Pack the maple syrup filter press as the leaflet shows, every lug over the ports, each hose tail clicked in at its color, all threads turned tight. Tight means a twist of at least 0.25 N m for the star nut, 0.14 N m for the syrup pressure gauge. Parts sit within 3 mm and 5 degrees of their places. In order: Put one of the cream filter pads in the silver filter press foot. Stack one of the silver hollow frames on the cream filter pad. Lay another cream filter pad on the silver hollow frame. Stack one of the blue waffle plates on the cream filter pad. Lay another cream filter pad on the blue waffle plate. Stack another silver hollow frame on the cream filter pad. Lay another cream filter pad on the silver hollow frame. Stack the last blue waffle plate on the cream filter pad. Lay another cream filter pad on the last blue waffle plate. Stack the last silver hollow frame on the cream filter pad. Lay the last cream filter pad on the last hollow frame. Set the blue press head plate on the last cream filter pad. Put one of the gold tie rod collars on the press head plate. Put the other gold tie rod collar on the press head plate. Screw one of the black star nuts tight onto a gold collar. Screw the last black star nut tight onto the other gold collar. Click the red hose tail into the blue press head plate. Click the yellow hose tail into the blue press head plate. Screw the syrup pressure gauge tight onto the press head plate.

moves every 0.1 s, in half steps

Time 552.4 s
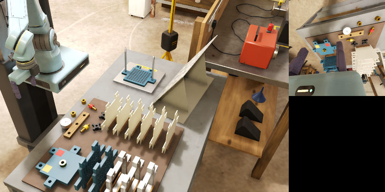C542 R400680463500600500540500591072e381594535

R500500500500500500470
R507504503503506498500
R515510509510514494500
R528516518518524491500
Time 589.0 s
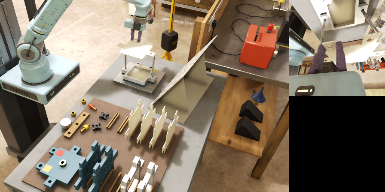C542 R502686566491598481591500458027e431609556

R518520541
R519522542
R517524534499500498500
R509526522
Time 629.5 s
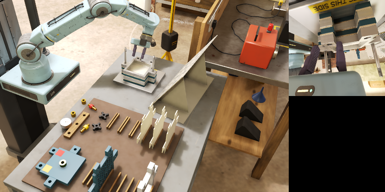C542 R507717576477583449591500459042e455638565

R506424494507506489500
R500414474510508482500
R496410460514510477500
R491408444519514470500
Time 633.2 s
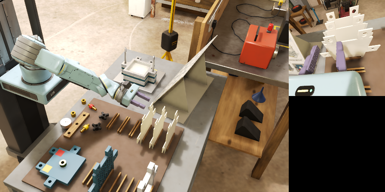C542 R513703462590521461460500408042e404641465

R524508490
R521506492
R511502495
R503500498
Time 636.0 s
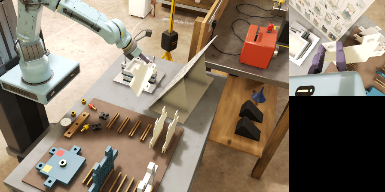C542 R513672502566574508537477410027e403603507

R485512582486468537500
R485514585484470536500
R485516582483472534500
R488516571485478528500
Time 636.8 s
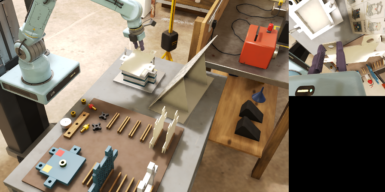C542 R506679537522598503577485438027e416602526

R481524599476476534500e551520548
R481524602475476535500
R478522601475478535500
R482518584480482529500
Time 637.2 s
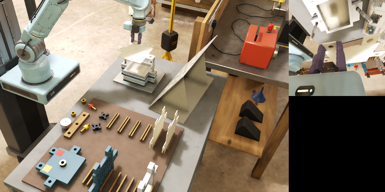C542 R502684559497599486589496454027e428607539

R488514560487486520500
R494508528492494510500
R498502508
R500500500
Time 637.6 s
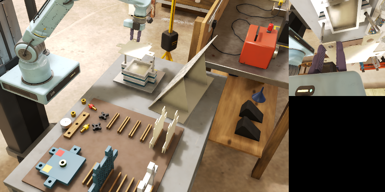C542 R500685564492598481591500458027e432610545

hold
R502502503
R508508516
R516516533
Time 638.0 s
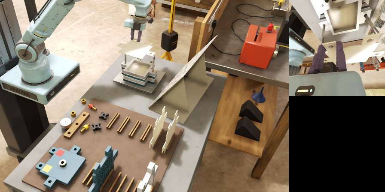C542 R502686567492598481591500458027e433611545

R519520542
R519524542
R516524533
R511526521
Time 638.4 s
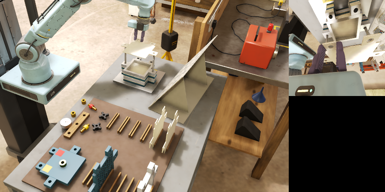C542 R505692575492598481591500458027e439616550

R504520510
R501512502e507506496
R500508500e506504494
R499510498e505504497
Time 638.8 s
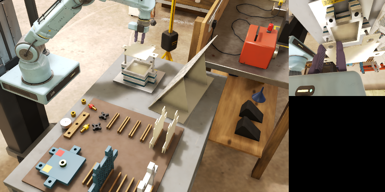C542 R506695575492598481591500458027e441618550

hold
hold
hold
R500522500
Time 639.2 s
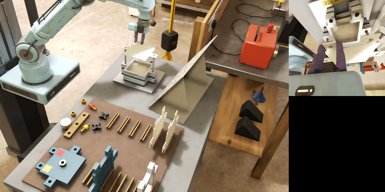C542 R506695575492598481591500458027e441618550

R500546500
R501564502
R498570501
R500564500
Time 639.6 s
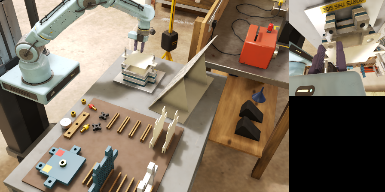C542 R506710575492598481591500458027e445622550

R500556500
R500542500e516520495
R500528500e513514494
R500514500
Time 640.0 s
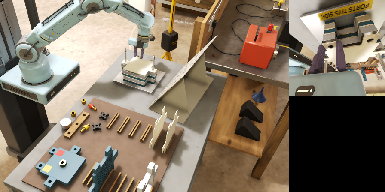C542 R506718575492598481591500458027e449627550

hold
hold
hold
R500500500500500500515
hold
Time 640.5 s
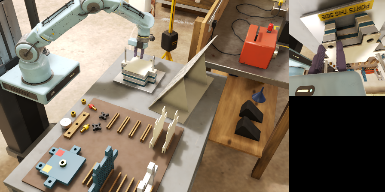C542 R506718576492598481591500458029e449627550

hold
hold
hold
hold
R503486501
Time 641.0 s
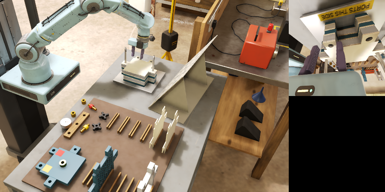C542 R506718576492598481591500458042e449627550

R507462503
R500432496499502498500
R488410481501506494500
R478400464504510491500
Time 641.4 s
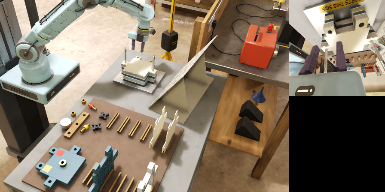C542 R505705574493598482590498456042e443620549

R471400450504512488500e427434463
R465408440505514485500
R460416428507516484500
R456426421509516480500
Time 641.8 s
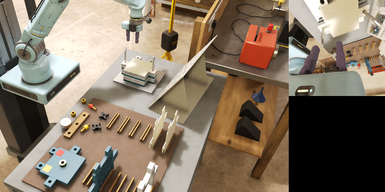C542 R498684561503599486584490447042e424605541

R453440414511518476500
R451452406515518474500
R451466403515518472500
R451478399514518470500
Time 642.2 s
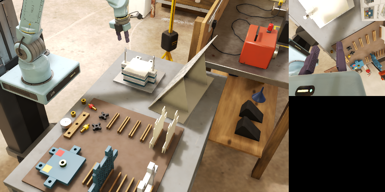C542 R487673540521598495573480435042e400594537

R451488399514518470500
R454494399516518469500
R459498401515518472500
R466502403514516473500
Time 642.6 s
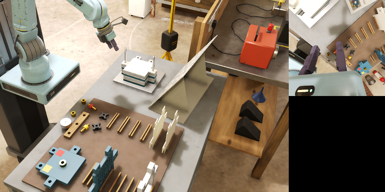C542 R477671518543590501558474423042e384590538

R470506403514518473500
R475510403512518474500
R480514399512520474500
R483518397514520473500e496508441
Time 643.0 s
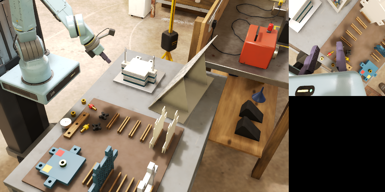C542 R472673496561579502540471413042e382590533

R487522392513522471500e496514422
R492526385511524472500
R496530384511524472500
R500532387511524472500
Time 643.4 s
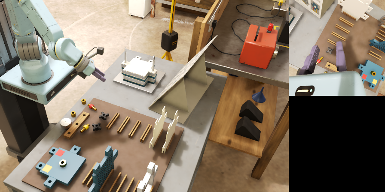C542 R469679471576565497518474405042e381595514

R499534385511524472500
R502534386511524472500
R505536386511526472500
R506538385511526472500e496566403
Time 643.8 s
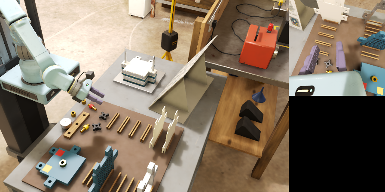C542 R469687446586549486494481402042e380606492

R506540385508524471500
R505540386508524471500
R507542387509524473500
R509542390509524473500
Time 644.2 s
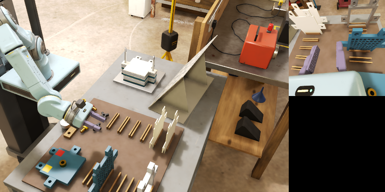C542 R470696420590532472473491404042e380622473

R508536408507520477500e506574442
R508526429506516482500e504560457
R505512462503510489500
R506504487
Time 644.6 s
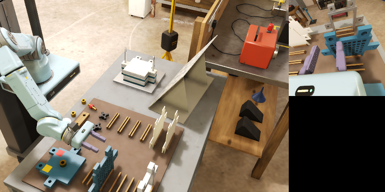C542 R470702404590522461460500408042e381634463

hold
hold
hold
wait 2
R503500501
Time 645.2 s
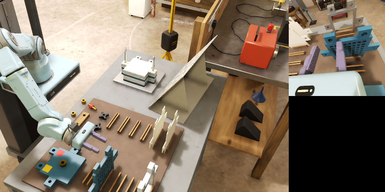C542 R471702404590521461460500408042e381635463

hold
hold
hold
R519504493
R537508484499502498500
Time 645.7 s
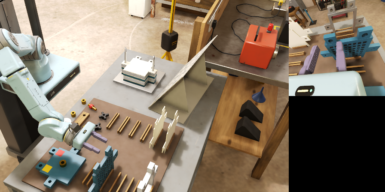C542 R473702403590521461460500408042e383636463

R539510483
R529508486
R518510491
R511514495
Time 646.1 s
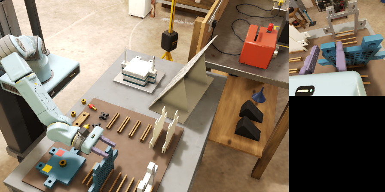C542 R480705400590520460460499408042e388640461

hold
hold
R500504500500500500460
R500504500500500500460
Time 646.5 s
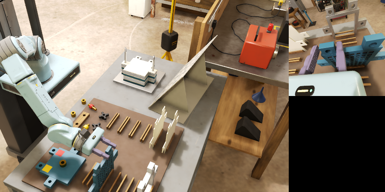C542 R480705400590520460460499409039e388641461

R500504500501500502461
hold
hold
hold
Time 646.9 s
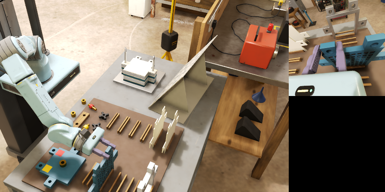C542 R480705400590520461460500408036e388641461

R500498500
R500478500
R500450504
R504420526498494504500
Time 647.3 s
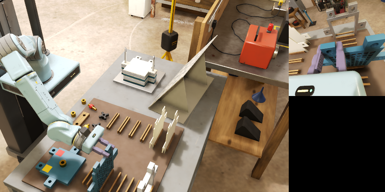C542 R480701400590521461460500409027e388637463

R510410550495488510500e485430544
R517408572493484516500e487424555
R521414586493480519500e491424562
R524424598491478524500e496428566
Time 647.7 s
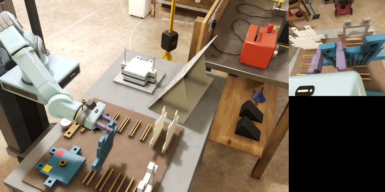C542 R484682415591530470471494405027e385621474

R523438606491476527500e501434570
R525452616489472528500e514440576
R525468619489470531500
R525482623490470532500
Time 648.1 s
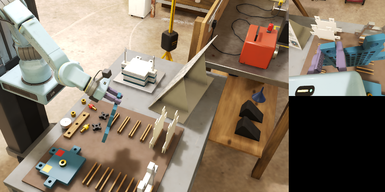C542 R489672440587548486493483402027e388608491

R525494623488470533500
R523502624487470536500
R521504624489470535500
R519506625487468536500
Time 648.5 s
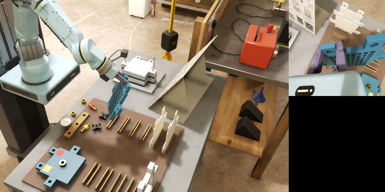C542 R494672467573568500521478405027e397600509

R518508623486468535500
R514508625486468535500
R510510619486472535500
R509510605486474530500
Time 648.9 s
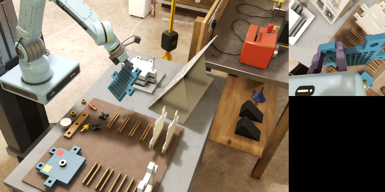C542 R497675494552585507547479414028e404598523

R508510592485476526500
R505512591485476526500
R505514603483476529500
R504516613481474530500
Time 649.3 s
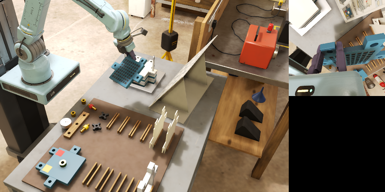C542 R498678515532595506566482427028e409598532

R505516617480474532500
R506518619478474533500
R506520619478472533500e551522548
R506518619477472531500
